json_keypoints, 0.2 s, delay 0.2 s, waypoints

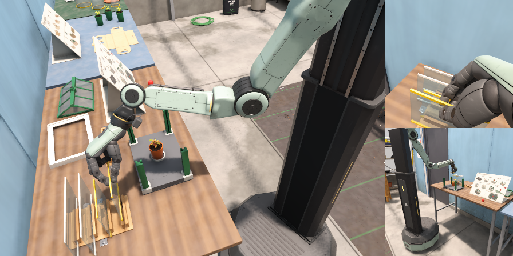R 658 -247 197, 17 37 -91, 95 -32 5, 0, tips 20 47 149, 30 65 149, 9 65 150, -13 51 68. Base. Camera 743 343 857, -42 -61 -67, -79 61 -6
{"arm": {"points": [637.4, -291.8, 306.4, 648.2, -244.2, 196.3, 667.2, -250.5, 197.2], "thumb": [19.8, 47.5, 148.6], "index": [30.3, 65.5, 149.5], "middle": [8.8, 64.6, 149.9], "ring": [-13.4, 50.7, 68.1]}, "base": [0.0, 0.0, 0.000]}

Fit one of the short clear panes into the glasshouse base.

{"arm": {"points": [632.7, -297.5, 322.3, 642.8, -249.5, 212.3, 662.1, -256.2, 213.1], "thumb": [21.8, 67.8, 140.4], "index": [28.6, 56.6, 145.9], "middle": [7.4, 54.1, 144.4], "ring": [-13.4, 52.1, 66.9]}, "base": [0.2, 0.0, -0.001]}
